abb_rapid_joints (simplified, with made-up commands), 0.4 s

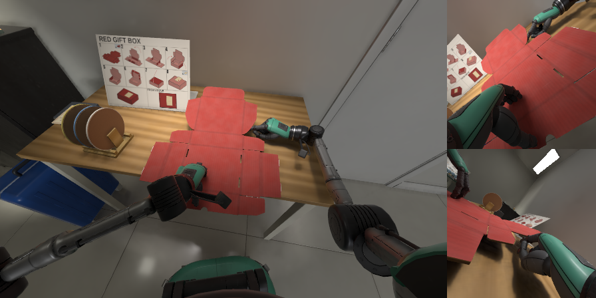R joints 35 19 5 59 95 -74 -90, 606 -216 760, 33 59 -74, 37 64 67, 0, tips 32 78 94, 28 106 124, 5 41 64, -10 37 58, -22 38 54. L joints 37 38 -64 133 8 -85 58, 383 30 778, 4 0 -100, -97 25 -4, 83, tips 16 2 124, 21 -96 125, 3 -96 124, -12 -97 122, -28 -97 106. Torso joints 203. Base. Camera 157 -11 1245, 63 -9 -77, -12 -99 2
T_ROB_R: MoveAbsJ [35.0,19.4,4.7,59.0,95.3,-74.1,-90.0], v10, fine, tool0;
T_ROB_R: g_MoveTo 0.0;
T_ROB_R: Set_thumb [32.3,77.9,94.1];
T_ROB_R: Set_index [27.6,105.8,124.3];
T_ROB_R: Set_middle [5.1,40.6,64.1];
T_ROB_R: Set_ring [-9.8,37.3,58.3];
T_ROB_R: Set_little [-22.2,37.7,54.4];
T_ROB_L: MoveAbsJ [37.4,38.2,-64.2,132.9,8.5,-85.2,58.5], v10, fine, tool0;
T_ROB_L: g_MoveTo 83.5;
T_ROB_L: Set_thumb [15.5,2.3,124.4];
T_ROB_L: Set_index [20.6,-96.2,125.2];
T_ROB_L: Set_middle [3.2,-96.1,124.3];
T_ROB_L: Set_ring [-12.4,-96.7,121.6];
T_ROB_L: Set_little [-28.1,-96.7,105.8];
Set_torso [203.3];
Set_base [0.0,0.0,0.0];

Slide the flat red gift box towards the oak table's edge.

T_ROB_R: MoveAbsJ [36.6,20.7,0.5,65.4,95.5,-83.3,-84.6], v150, fine, tool0;
T_ROB_R: Set_thumb [32.2,77.9,94.0];
T_ROB_R: Set_index [29.5,110.7,119.0];
T_ROB_R: Set_middle [5.1,40.6,64.0];
T_ROB_R: Set_ring [-9.7,37.3,59.1];
T_ROB_R: Set_little [-22.1,37.8,54.5];
T_ROB_L: MoveAbsJ [38.5,36.9,-63.0,130.6,13.7,-86.7,56.6], v30, fine, tool0;
T_ROB_L: g_MoveTo 83.3;
T_ROB_L: Set_thumb [15.0,2.2,124.1];
T_ROB_L: Set_index [20.9,-95.8,124.9];
T_ROB_L: Set_middle [5.0,-96.2,126.3];
T_ROB_L: Set_ring [-12.4,-97.3,121.6];
T_ROB_L: Set_little [-28.1,-97.6,105.9];
Set_base [-0.1,0.0,0.0];
